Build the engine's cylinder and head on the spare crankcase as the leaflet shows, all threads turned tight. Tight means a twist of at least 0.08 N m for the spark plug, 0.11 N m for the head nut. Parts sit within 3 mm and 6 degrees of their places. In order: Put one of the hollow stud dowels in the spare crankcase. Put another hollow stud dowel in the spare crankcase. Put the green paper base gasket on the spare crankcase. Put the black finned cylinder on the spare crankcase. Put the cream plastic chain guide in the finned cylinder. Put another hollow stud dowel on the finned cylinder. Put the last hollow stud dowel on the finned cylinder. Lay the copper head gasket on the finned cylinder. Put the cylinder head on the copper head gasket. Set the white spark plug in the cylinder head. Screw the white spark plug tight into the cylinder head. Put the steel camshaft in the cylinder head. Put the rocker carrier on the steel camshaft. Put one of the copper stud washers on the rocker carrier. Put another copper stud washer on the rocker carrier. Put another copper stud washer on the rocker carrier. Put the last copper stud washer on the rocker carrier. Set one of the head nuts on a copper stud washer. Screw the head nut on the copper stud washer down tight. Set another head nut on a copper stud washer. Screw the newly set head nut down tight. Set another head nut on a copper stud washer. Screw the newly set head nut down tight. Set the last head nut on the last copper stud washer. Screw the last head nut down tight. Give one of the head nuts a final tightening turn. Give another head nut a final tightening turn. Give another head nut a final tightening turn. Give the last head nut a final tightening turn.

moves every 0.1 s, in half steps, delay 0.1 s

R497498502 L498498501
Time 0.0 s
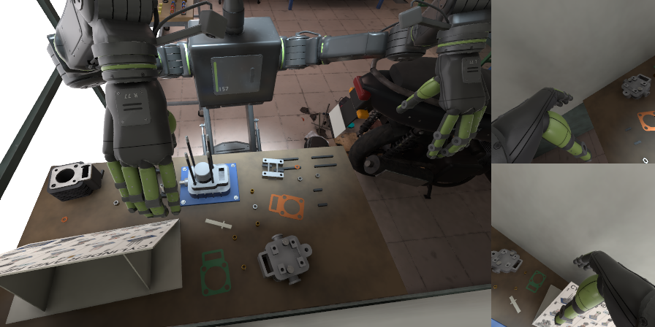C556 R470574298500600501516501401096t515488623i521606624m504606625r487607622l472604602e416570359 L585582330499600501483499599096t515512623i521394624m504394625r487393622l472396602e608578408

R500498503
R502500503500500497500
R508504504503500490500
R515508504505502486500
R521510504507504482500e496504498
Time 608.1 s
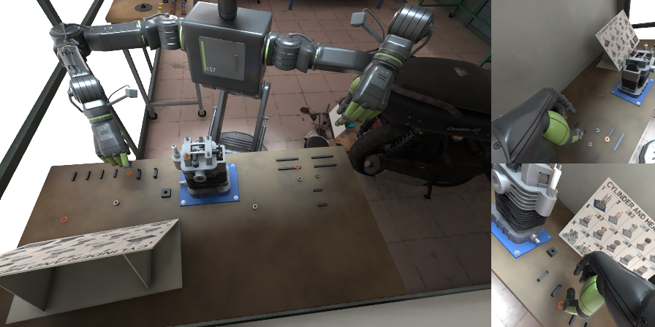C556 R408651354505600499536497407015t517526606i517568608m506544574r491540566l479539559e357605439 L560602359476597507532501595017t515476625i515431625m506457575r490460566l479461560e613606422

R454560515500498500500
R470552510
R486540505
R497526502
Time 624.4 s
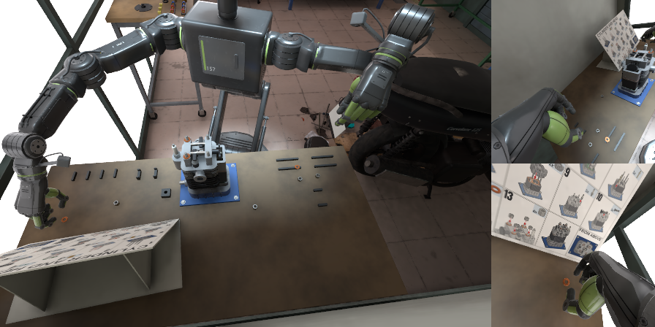C556 R362666315506600497486498401015t517526606i517568608m506543574r490541566l479539559e373614415 L560602359476597507532501595017t515476625i515431625m506457575r490460566l479461560e613606423

hold
hold
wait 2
R500502500500502500500
R500504497
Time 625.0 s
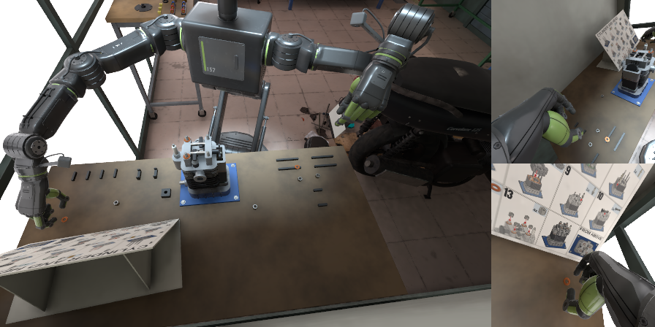C556 R362666315506600497486498401015t517526606i517568608m506543574r490541566l479539559e373614415 L560602359476597507532501595017t515476625i515431625m506457575r490460566l479461560e613606422

R499506496
R498506497
R499506496
R499504496500502500500
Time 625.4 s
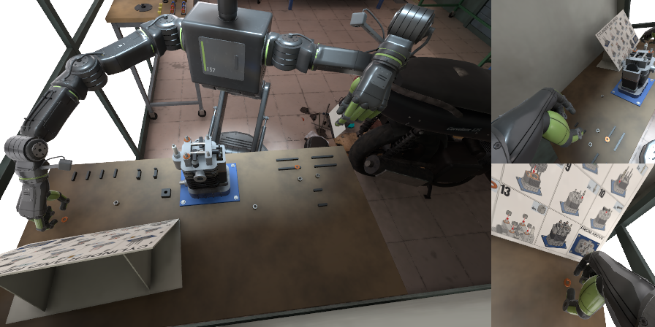C556 R362668314506600497485498401015t517526606i517568608m506543574r490541566l479539559e374615413 L560602359476597507532501595017t515476625i515431625m506457575r490460566l479461560e612606423

R499506498
R498506501
R500508500
R500508500
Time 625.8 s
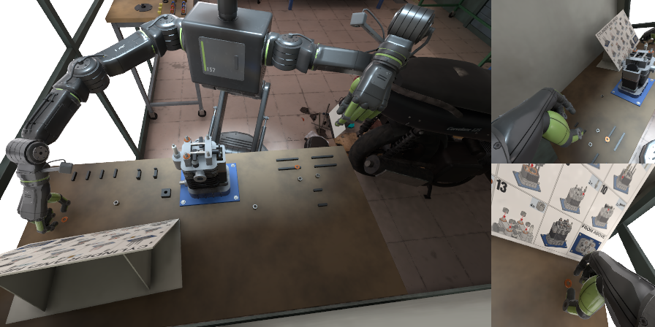C556 R362670313506600497484498401015t517526606i517568608m506543574r490541566l479539559e376616412 L560602359476597507532501595017t515476625i515431625m506457575r490460566l479461560e612606423

R500508503
R500506503
R500506503
R498508501
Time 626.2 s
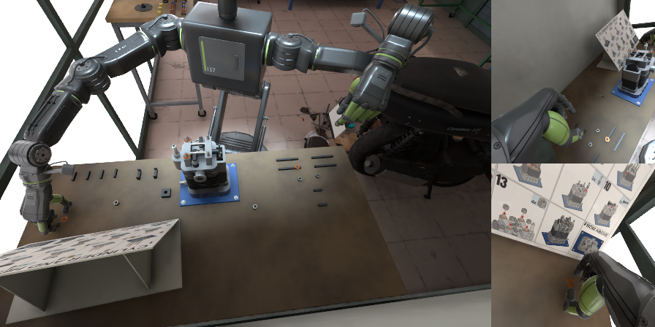C556 R362672313505600497484498401015t517526606i517568608m506543574r490541566l479539559e376617412 L560602359476597507532501595017t515476625i515431625m506457575r490460566l479461560e612606423

R498506501
R500504503
hold
R500502503
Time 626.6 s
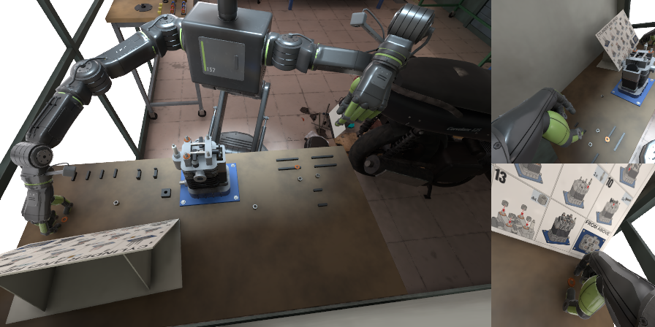C556 R362673313505600497484498401015t517526606i517568608m506543574r490541566l479539559e377618412 L560602359476597507532501595017t515476625i515431625m506457575r490460566l479461560e612606423

hold
R500498503
hold
hold
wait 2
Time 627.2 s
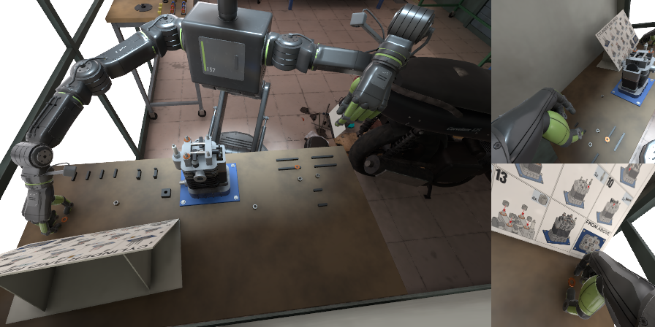C556 R362673313505600497484498401015t517526606i517568608m506543574r490541566l479539559e376618412 L560602359476597508532501595017t515476625i515431625m506457575r490460566l479461560e612606422

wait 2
R498500501
Rt501505500i501495500
hold
R500502503i500495500
Ri500495500
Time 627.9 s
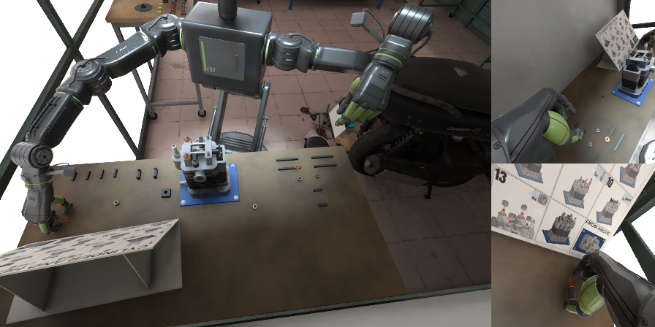C556 R362673313505600497484498401010t517529606i518564608m507543574r490541566l479539559e377618412 L560602359476597507532501595017t515476625i515431625m506457575r490460566l479461560e612606423

Ri500495500
Rt500502500i501495500
Rt500503500i501495500
R501504502t500502500i500500501
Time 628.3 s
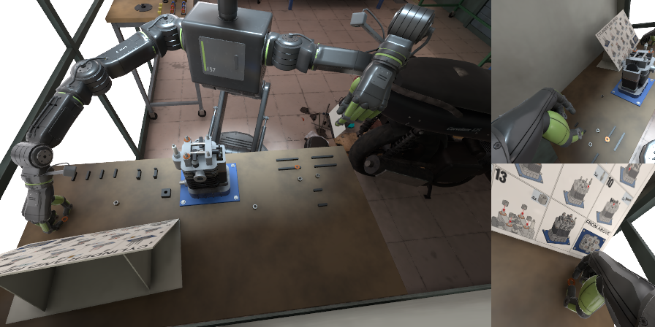C556 R362673313505600497484498401005t518531606i518559607m507543574r490541566l479539559e377618412 L560602359476597507532501595017t515476625i515431625m506457575r490460566l479461560e612606422

Rt500502499i500498499m500500499
R500504503t500504498i500496498m500500497r500500497l500500498
Rl501500497
Rm500500497r500500497
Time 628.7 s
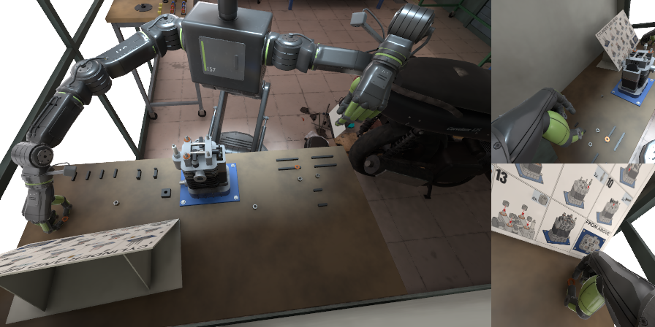C556 R362673313505600497484498401005t518532607i518559608m507543572r490541564l479539558e377618412 L560602359476597507532501595017t515476625i515431625m506457575r490460566l479461560e612606422

Rm500500497r500500497l501501497
hold
Rm500500497r500500497l500500498
R498496501m500500497r500500497l500500498
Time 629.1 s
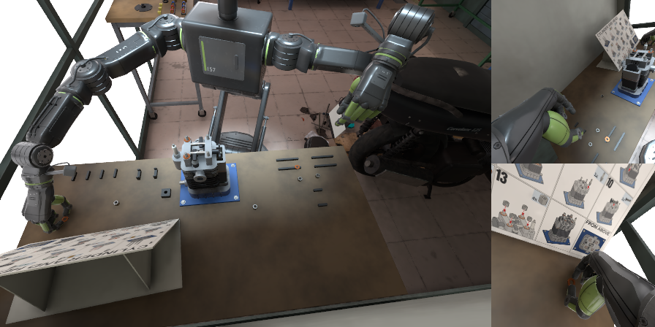C556 R362673313505600497484498401004t518532607i518559608m507543569r490541561l479540555e377618412 L560602359476597507532501595017t515476625i515431625m506457575r490460566l479461560e612606422

R501482502
R510462503i501495497m500500497r500501497l500501498
R533444510500496500500
R559436519500490500500
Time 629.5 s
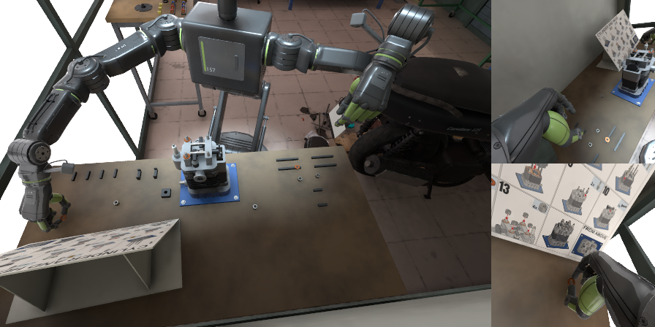C556 R364668313506600497484498401004t518532607i518559608m507543565r490541558l479540552e376616412 L560602358476597508532500595017t515476625i515431625m506457575r490460566l479461560e612606422

R577434523500488500500m500501498r499501499l500501499
R585438524500488500500
R591444525500488500500e490464513
R592446523500488500500e498460504
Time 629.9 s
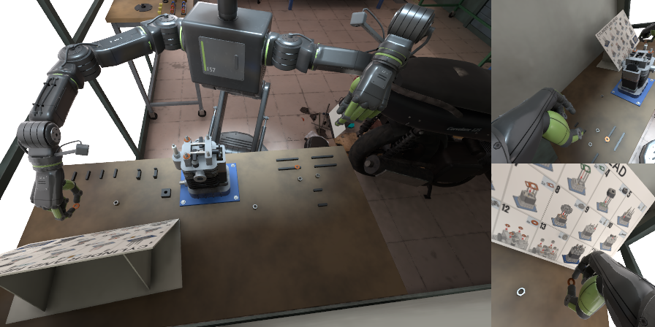C556 R381655317505600498493498400005t518532607i518559608m507544563r490542557l478541551e370609417 L560602359476597507532501595017t515476625i515431625m506457575r490460566l479461560e613606423

R591444525500488500500
R589444526502488499500
R591442525502486499500
R591444525500486500500
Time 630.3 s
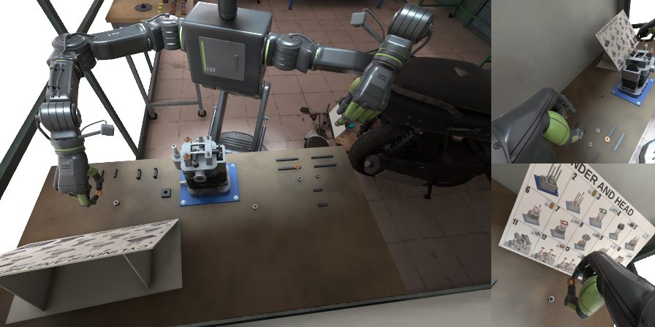C556 R402644322506600498502498400005t518532607i518559608m507544563r490542556l478541551e370601418 L560602359476597507532501595017t515476625i515431625m506457575r490460566l479461560e612607422

R591446525500488500500
R591444525500488500500e524466485
R591444525502488499500e526464485
R591444525502488499500e531466482
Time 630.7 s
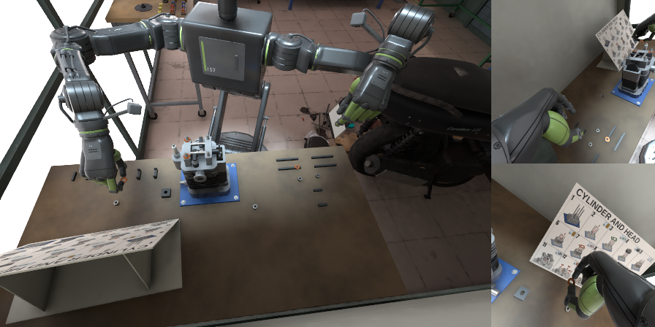C556 R422632326505600499512498401005t518532607i518559608m507544563r490542556l478541551e374595415 L560602359476597508532501595017t515476625i515431625m506457575r490460566l479461560e612607422

R591444525499488498500e534470479
R591446525500486500500e538466481
R589446526500486500500
R591444525502488499500
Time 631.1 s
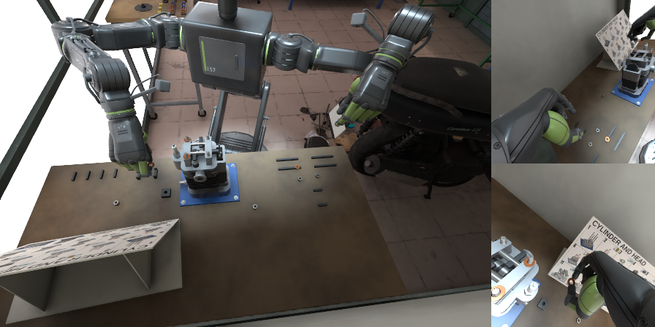C556 R442620331505600500522499402005t518532607i518559608m507544563r490542556l478541551e382588411 L560602359476597508532501595017t515476625i515431625m506457575r490460566l479461560e612606422

R590444523502488499500
R591446525499488498500
R589456526499488498500
R584472525500488500500e554474485
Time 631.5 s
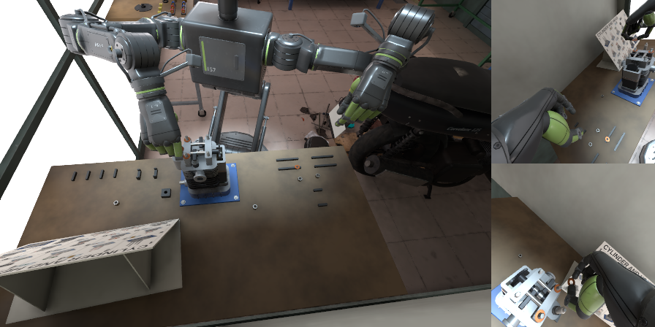C556 R463609336506600500530498405005t518532607i518559608m507544563r490542556l478541551e393581406 L560602359476597508532501595017t515476625i515431625m506457575r490460566l479461560e612606422

R558504517500492500500
R530530510499494498500
R509538506
R500526503
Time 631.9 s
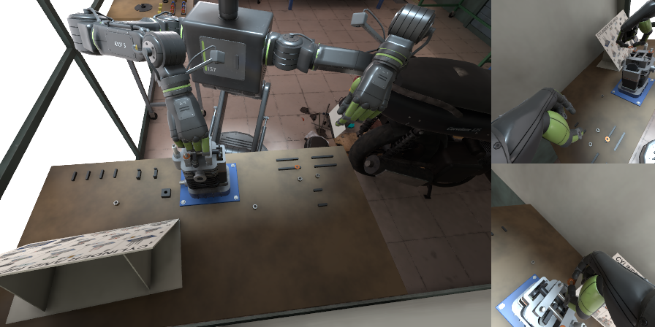C556 R474612338506600501536498407005t518532607i518559608m507544563r490542556l478541551e400579403 L560602359476597507532501595017t515476625i515431625m506457575r490460566l479461560e612606422

R497512502500500500500
R500502503
hold
hold
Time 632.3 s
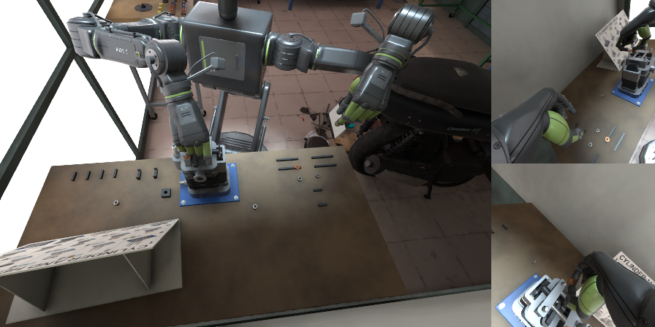C556 R474614338506600501536499407005t518532607i518559608m507544563r490542556l478541551e399581403 L560602359476597507532501595017t515476625i515431625m506457575r490460566l479461560e612606422

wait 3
R500500503
R504502505
R505506506
R505506506
